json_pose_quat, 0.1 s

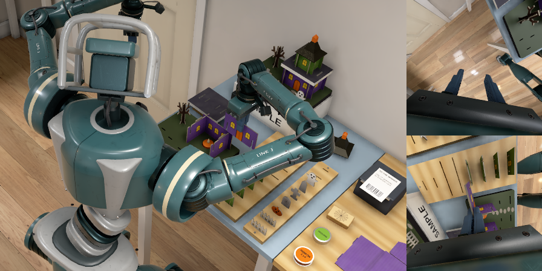R 429 -143 152, 0 0 -100, -99 15 0, 2. L 470 314 198, -1 -1 -100, -82 -57 1, 48. Base. Camera -681 -666 1320, 61 36 -71, 58 -81 9
{"right": {"position": [0.429, -0.143, 0.152], "rotation": [0.001, 0.653, -0.757, 0.000], "gripper": 0.002}, "left": {"position": [0.470, 0.314, 0.198], "rotation": [0.004, 0.887, -0.462, -0.001], "gripper": 0.048}, "base": [0.000, 0.000, 0.000]}

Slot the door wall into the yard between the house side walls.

{"right": {"position": [0.411, -0.093, 0.155], "rotation": [-0.001, 0.653, -0.757, -0.002], "gripper": 0.000}}
